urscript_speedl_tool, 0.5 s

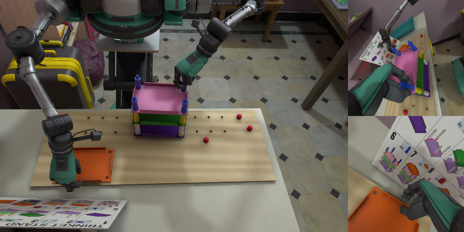R -276 806 349, -1 97 23, 1 23 -97, 19, tips 15 30 124, 24 63 126, 6 64 125, -10 40 66, -21 39 59. L 71 663 652, 1 100 -3, 85 1 52, 7, tips 15 -35 124, 24 -54 124, 7 -59 125, -10 -43 56, -22 -42 51. Camera 862, 4 80 60, 100 -5 0

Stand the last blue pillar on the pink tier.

speedl(in_tool([0.003, 0.011, 0.042, 0.01, 0.00, 0.00]), a=5) # right
rq_move(204) # right
set_thumb([0.000, 0.000, 0.000]) # right
set_index([0.000, 0.000, 0.000]) # right
set_middle([0.000, 0.000, 0.000]) # right
set_ring([0.000, 0.000, 0.000]) # right
set_little([0.000, 0.000, 0.000]) # right
speedl(in_tool([-0.001, 0.000, -0.029, -0.01, -0.01, 0.01]), a=5) # left
rq_move(220) # left
set_thumb([-0.004, 0.052, 0.018]) # left
set_index([0.005, -0.023, 0.007]) # left
set_middle([0.004, -0.030, 0.011]) # left
set_ring([0.000, 0.000, 0.000]) # left
set_little([0.000, 0.000, 0.000]) # left
